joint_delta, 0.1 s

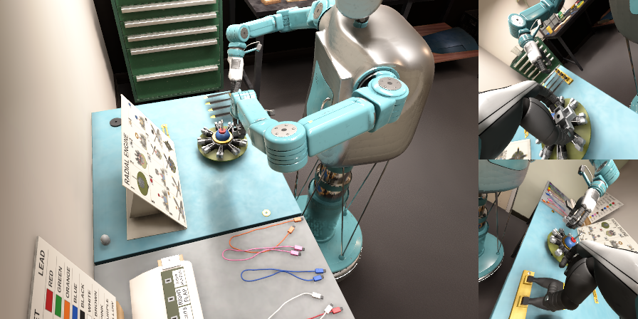R joints 26 62 -28 120 87 -68 -38, 376 -240 112, 0 0 -100, 26 97 0, 21, tips 17 21 107, 17 71 107, 6 44 74. L joints 94 30 -105 111 84 -38 -3, 389 -4 131, 0 -1 -100, -10 100 -1, 49, tips 15 -15 124, 21 -78 125, 4 -79 125. Torso joints 336. Base. Camera 509 935 962, -9 -69 -72, -99 11 2

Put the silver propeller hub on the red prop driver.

R500501501501501500501501t500500500i500500500m500500500 L520450533421551476496485t501486498i499510499m500505499 B500500500
